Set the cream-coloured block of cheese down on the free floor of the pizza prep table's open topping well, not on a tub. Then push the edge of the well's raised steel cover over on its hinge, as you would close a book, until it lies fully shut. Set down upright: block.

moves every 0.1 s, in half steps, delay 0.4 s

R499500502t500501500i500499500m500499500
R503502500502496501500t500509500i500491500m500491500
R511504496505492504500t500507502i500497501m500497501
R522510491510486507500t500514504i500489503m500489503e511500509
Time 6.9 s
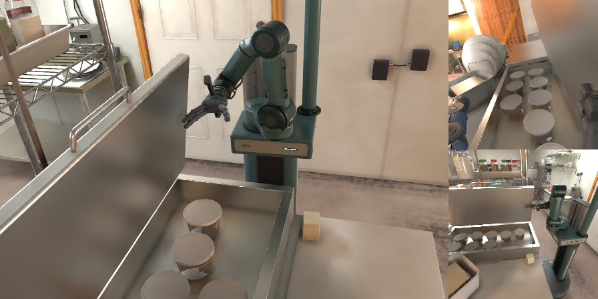C532 R474631500475507403405517525106t500437622i510562623m490562623e524586535

R531514489513480510500t500502499i500497499m500497499e514502511
R538516486513476513500i500498499m500498499
R541518483515472514500i500501498m500501498
R543520480517472513500t500500499
R543520480517472513500t500512502i500490501m500490501
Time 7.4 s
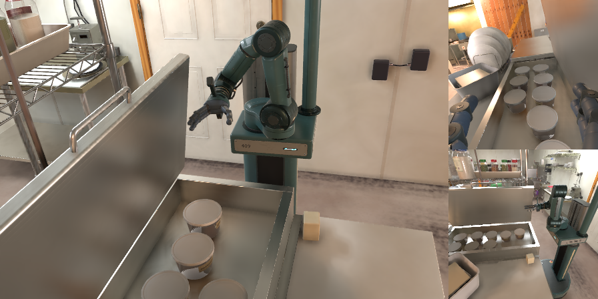C532 R479633498485512402402510516090t500448625i510553625m490553625e526586536

R543520480517470513500t500501500i500499500m500499500
R543520480516470515500t500508501i500494501m500494501
R545520481516472515500t500495499i500503499m500503499e524500511
R545522481517472513500t500496499e525500514
R545522481517472513500
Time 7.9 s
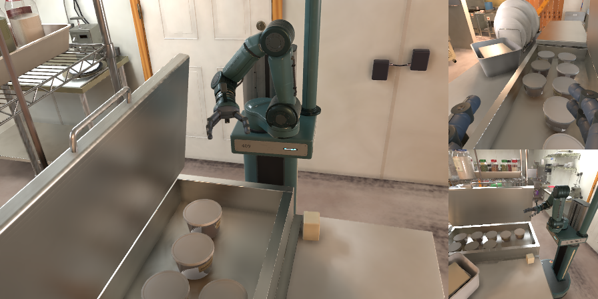C532 R492638492508527404401497491083t500452624i510549624m490549624e530586536

R542522482516472515500
R543524480516472515500
R547528478517472513500
R547530478517470513500
R546532480517470513500
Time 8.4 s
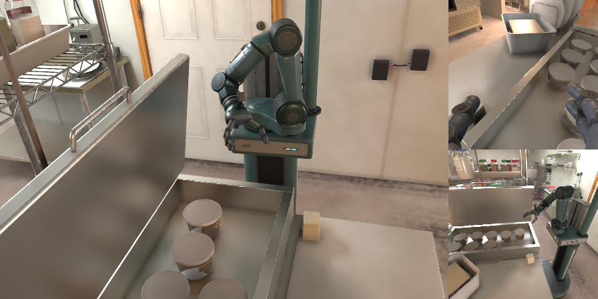C532 R505645487528544415408487463090t500447623i510552623m490552623e535586538

R546534480517472513500
R546536480516472515500
R543540480516472515500
R539542482516472512500
R536546482516472512500
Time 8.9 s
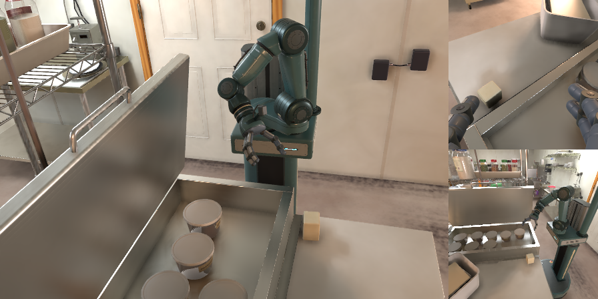C532 R519654481542561433424484437090t500447622i510552623m490552623e537586538

R535548484516472515500
R534552486516472515500
R533556487516472515500e495520461
R530560488516472515500
R529564492516472515500
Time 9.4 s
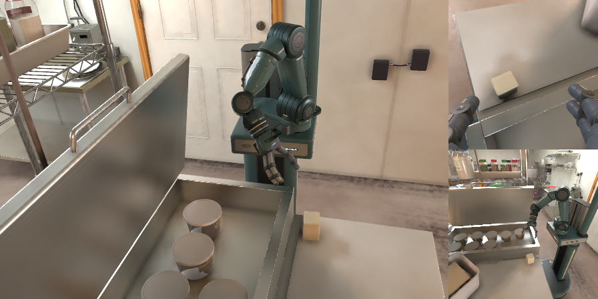C532 R530666476548576456446487417090t500447622i510552623m490552623e534588533

R522562494515474514500
R516558495514476511500
R511548496511482509500
R508534499507488508500
R503518502504492505500
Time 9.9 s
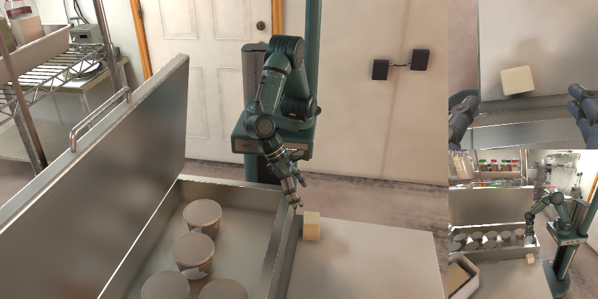C532 R539683473545587482471495404090t500447622i510552623m490552623e532594520

hold
hold
hold
hold
hold
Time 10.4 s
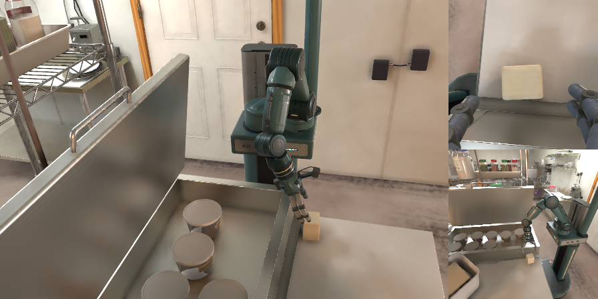C532 R541692472541591492482500402090t500447622i510552623m490552623e532598513

R499498504
hold
R498498503
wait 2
R503518500t500506500i500495500m500495500
R508540499
R512556497i500495500m500495500
R515562497i500495500m500495500
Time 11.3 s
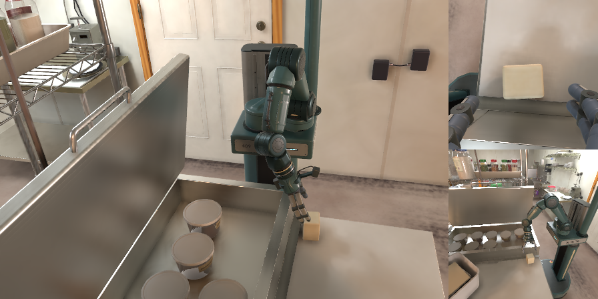C532 R540691473542591492481500402090t500447622i510552623m490552623e532598513

R514554498i500495500m500495500
R513538500t500502500i500495500m500495500
R506518502t500503500i500495500m500495500
R500504503t500503500i500495500m500495500
Rt500504500i500495500m500495500
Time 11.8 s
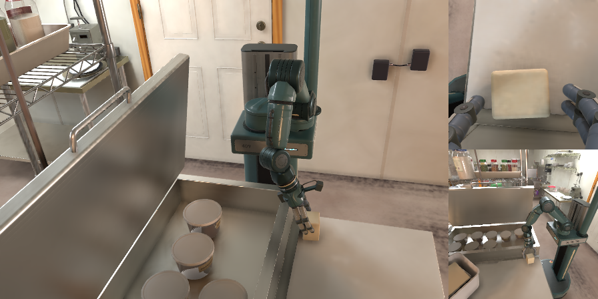C532 R544706472542591493482500402078t500453622i510545623m490545623e531606505

Rt500504500i500495500m500495500
Rt500504500i500495500m500495500
Rt500504500i500495500m500495500
Rt500504500i500495500m500495500
Ri500495500m500495500
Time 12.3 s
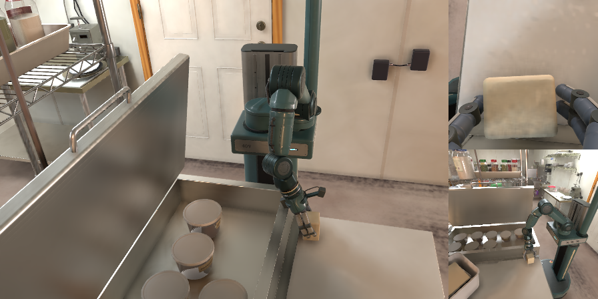C532 R545708471542591492482500402066t500457622i510538623m490538623e531607504

Rt500503500i500495500m500495500
Rt500503500i500495500m500495500
Rt500499500i500499500m500499500
Rt500503500i500498500m500498500
Rt500508499i500496499m500496499
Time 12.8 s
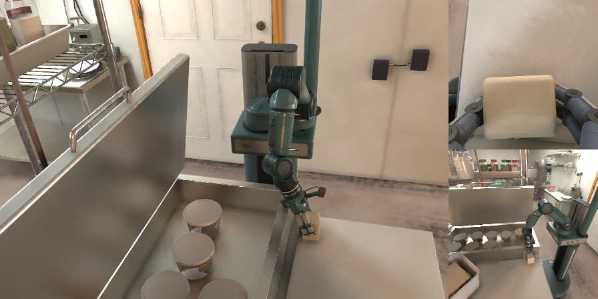C532 R545708471542591492481500402055t500462622i510531623m490531623e531607504

Rt500511499i500494499m500494499
Ri500493499m500493499
Rt500510499i500492499m500492499
R499496502t500510499i500491499m500491499
R499484502500506500500
R498468503500512500500t500510499
R496448505500520500500
R496434505500528500500
R496424505500534500500
R496418505501536498500
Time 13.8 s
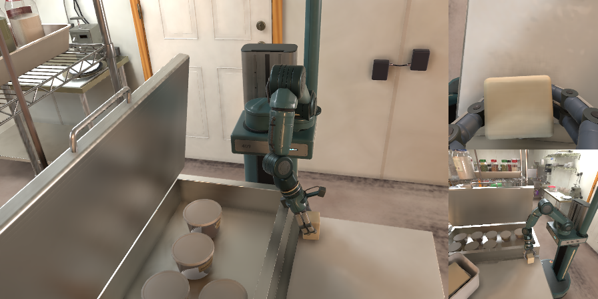C532 R545706471541591491479500402049t500465622i510528623m490528623e532605506

R496416505501536498500
R492418504500536500500
R478424499498536499500
R462436491500536500500
R442460483500536500500
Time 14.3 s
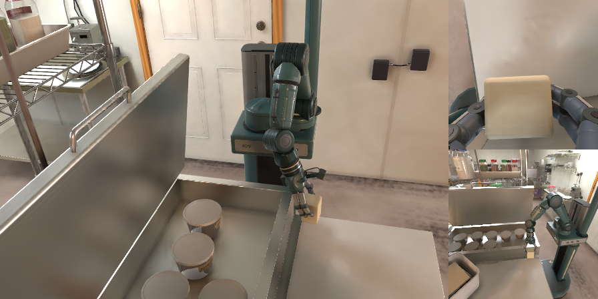C532 R544689472538591481455500411049t500465622i510528623m490528623e536595518

R429482478500536500500
R421494475500536500500
R420498476500536500500
R421498477500536500500
R423498476500536500500
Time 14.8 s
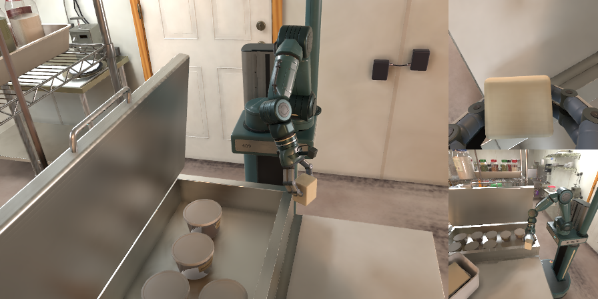C532 R535671469528591468425500434049t500465622i510528623m490528623e538588530

R423502476500536500500
R424508477500536500500
R429520481499532502500
R438532482499526502500
R450548487498516499500e467530467
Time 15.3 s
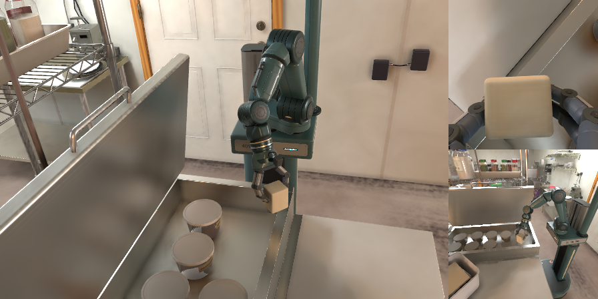C532 R513671462516591461407500462049t500465622i510528623m490528623e530590524

R463560492e466534466
R480570497
R490574500
R496574502
R499568504
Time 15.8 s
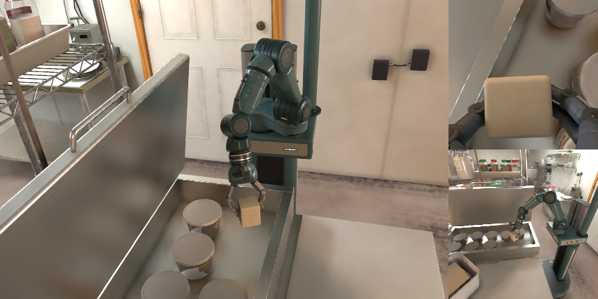C532 R497681456507591459401501485049t500465622i510528623m490528623e521596515

R499554504
R499538504
R499520504
hold
hold
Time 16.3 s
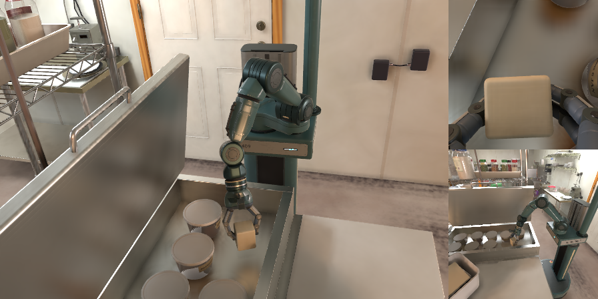C532 R495701455507591458401501484049t500465622i510528623m490528623e514606508

hold
hold
R499502502
R499506502
R499508504
R499510504
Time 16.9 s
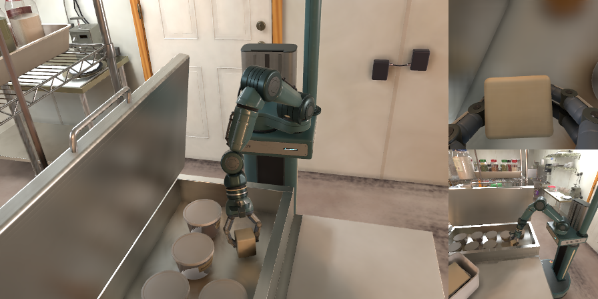C532 R495705456507591458401501484049t500465622i510528623m490528623e514608507

R499510504
R498508503
hold
R499498502
hold
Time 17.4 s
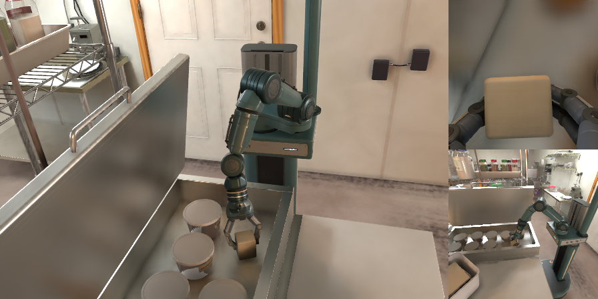C532 R495707456507591458401501484049t500465622i510528623m490528623e513610507

hold
hold
hold
hold
Rt500507499i500495499m500495499
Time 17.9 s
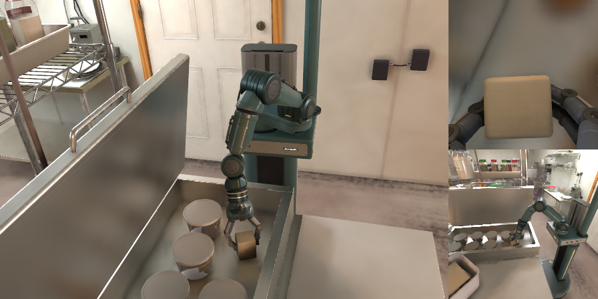C532 R495707456507591458401501484049t500465622i510528623m490528623e513610506

Rt500502500i500498500m500498500
Rt500499500i500501500m500501500
Rt500498500i500502500m500502500
Rt500497500i500504500m500504500
Rt500496500i500505500m500505500
Rt500493500i500510500m500510500
Rt500496500i500508500m500508500
Rt500501500
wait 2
Rt500501500
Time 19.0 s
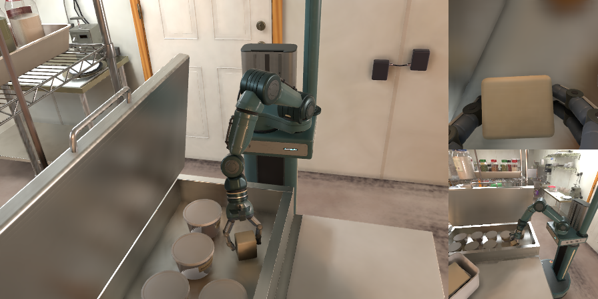C532 R495707456507591458401501484066t500457622i510537623m490537623e513610506

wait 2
R498480503t500492500i500509500m500508500
R498458506t500484500i500517500m500517500
R498432509t500478500i500522500m500522500
R497414510
R497402510
R495396509
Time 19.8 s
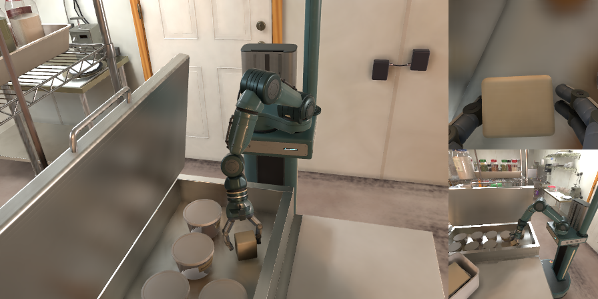C532 R495705456507591458401501485072t500456622i510543623m490543623e514607508

R493392510500500500500
R487392510497502500500
R484392511492508501500
R483394509487512500500
R481394508484514501500
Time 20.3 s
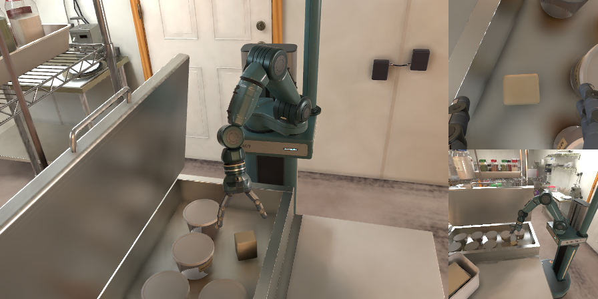C532 R494680458507591458401500484106t500437622i510562623m490562623e521593518

R478394506483516499500
R477394507483516499500
R477396507483514502500
R477396507483514502500
R480394507484516501500
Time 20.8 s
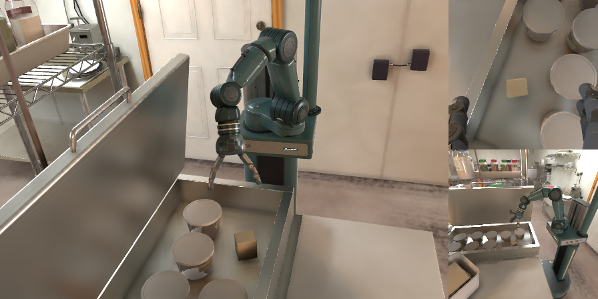C532 R490651460501586449400498494106t500436622i510562623m490562623e529587529

R478394506484516501500
R477396507482516501500
R477396507482514501500
R477394507483514502500
R474396508483516502500
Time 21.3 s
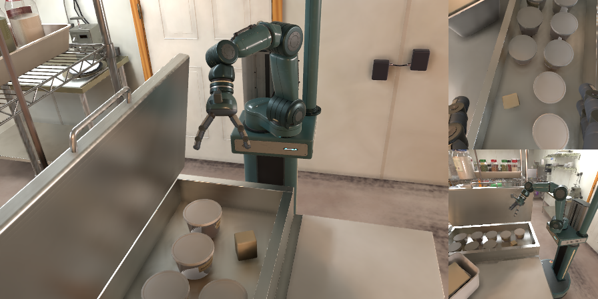C532 R485622461492577437400497509106t500436622i510562623m490562623e532586534

R470398510483516499500
R455406513486512499500
R435418518489508501500
R415442525
R404466530497502500500
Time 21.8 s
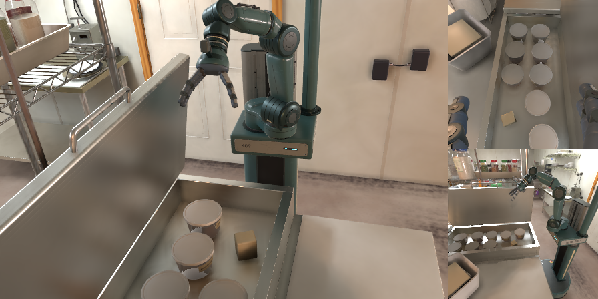C532 R478593462481566428403498524106t500436622i510562623m490562623e527586532

R410496529
R428522525e458508498
R454542517
R475556509
R490552507500500500500
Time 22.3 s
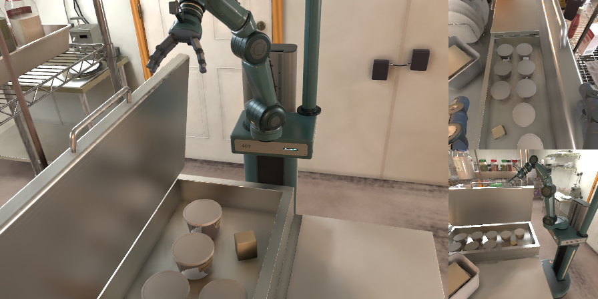C532 R458577468476562425405499530106t500436622i510562623m490562623e502588526

R492540507
R494522505
hold
R498500503
hold
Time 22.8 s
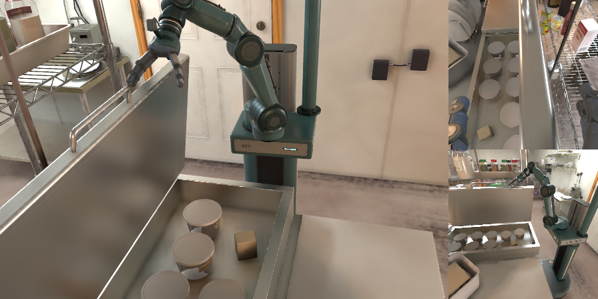C532 R449588471477561425404500529106t500436622i510562623m490562623e506588527

R500500503
R514500498
R530502493
R540506491
R549510489501500498500
R565518482502500497500
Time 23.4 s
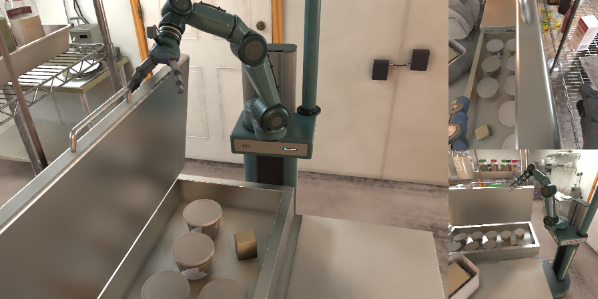C532 R449591471476562425405500530106t500436622i510562623m490562623e509588528

R582524475504502498500m500493504
R597532469505502496500m500491505
R604540467504502495500m500490505
R602546465504502495500m500489505
R598552467505502496500m500488505
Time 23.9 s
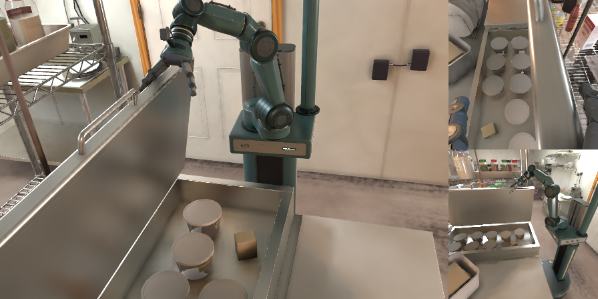C532 R460593468477563426404499529106t500436622i510562623m490569620e521587530

R596558468505502496500
R592564470505502496500m500489505
R586570470508500496500
R582576472508500496500m500485506
R575582475506500495500m500483507
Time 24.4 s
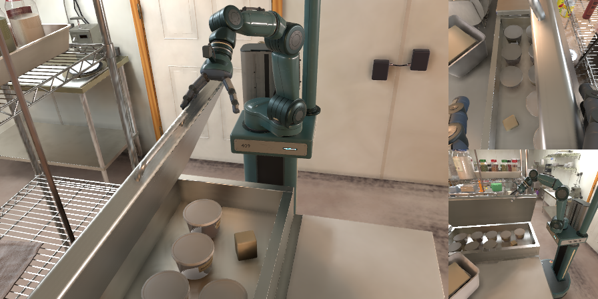C532 R483603460478568430404499529106t500436622i510562623m490566622e535586535

R570586478506500495500m500481507
R561590479506500495500m500481506
R559594480506500495500m500482505
R552598482506500495500
R548600484506500495500
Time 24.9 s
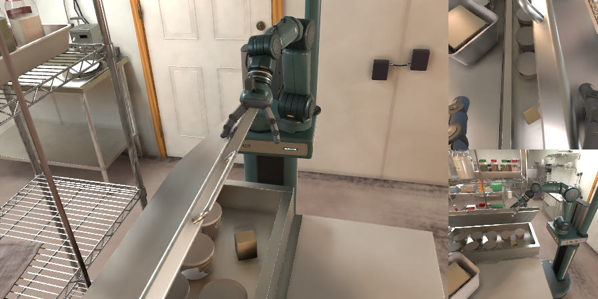C532 R507624453478573435405498530106t500436622i510562623m490567622e544586541

R538600486506500495500m500491502
R531598489506500495500m500494502
R523588493505500496500m500497501
R515576497505498496500m500499501
R508560499m500501500
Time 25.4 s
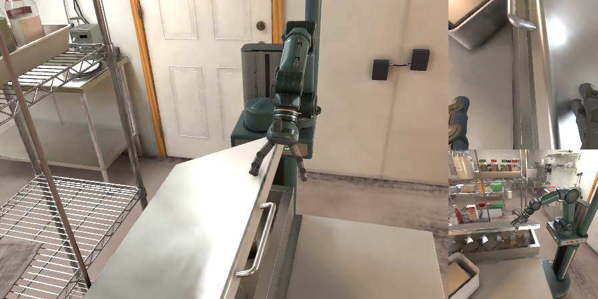C532 R521649448480577440405499530106t500436622i510562623m490555625e545588534

R504550498502500497500m500502500
R503540500m500503499
R500532500501500498500m500504499
R499524502501500498500m500504498
R497518500501500498500m500504498
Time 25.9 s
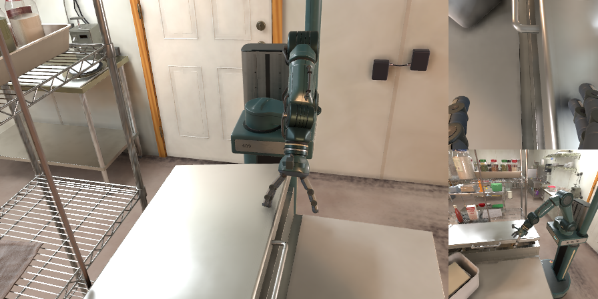C532 R526670446482580443404499529106t500437622i510562623m490555626e545593525

R497514500m500504498
R497514500501500498500
R499512502m500503499
R499512502
R496512502
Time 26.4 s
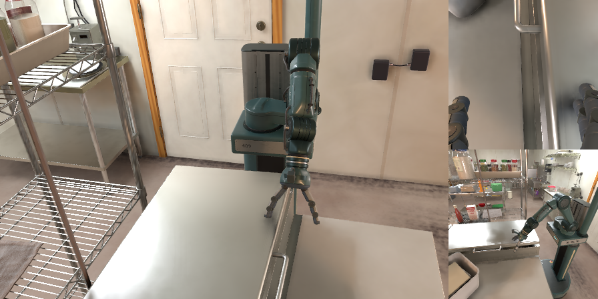C532 R527677446483581444404500529106t500437622i510562623m490561624e545596522

R496510502
R499510502m500499501
R497512500
R496512502501502498500m500497502
Rm500495502
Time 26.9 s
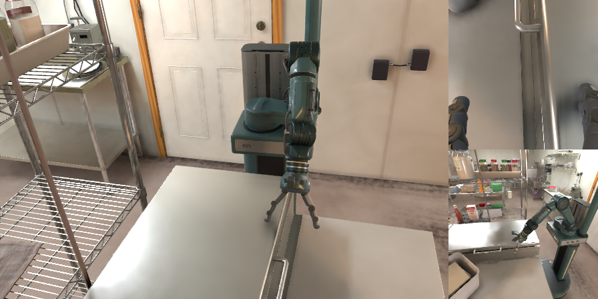C532 R527681446483582445404500529106t500436622i510562623m490565622e545597521

hold
Rm500494502
R497506500m500493502
R497494500m500493503
R499476502m500493503
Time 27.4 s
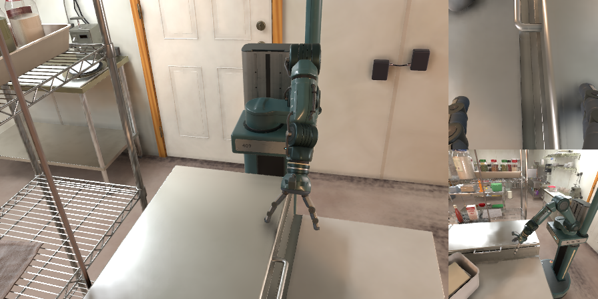C532 R527681446481582445404498529106t500436622i510562623m490566622e545599521

R497450500m500496502
R497432500m500501500
R498428503m500503499
R498432503
R496448502m500502499
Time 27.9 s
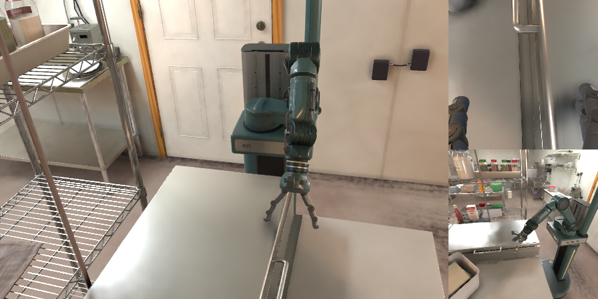C532 R527678446482582446405499530106t500436622i510562623m490560624e545595522

R497464500
R497480500
hold
hold
hold
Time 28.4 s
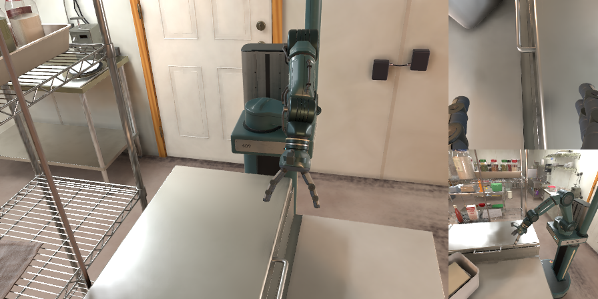C532 R526661446483582445405500530106t500436622i510562623m490562624e545590529

hold
hold
hold
hold
hold
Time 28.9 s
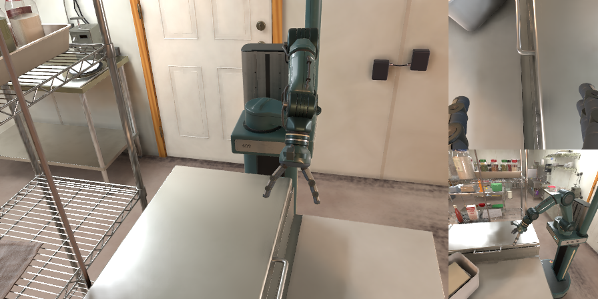C532 R526660446483582445405500530106t500436622i510562623m490563623e545590529

hold
hold
hold
hold
hold
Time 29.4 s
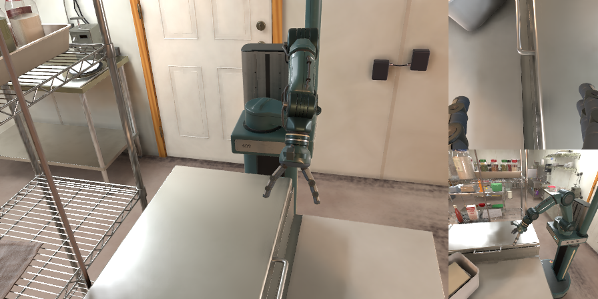C532 R527660446483582445405500530106t500436622i510562623m490563623e545590529

done
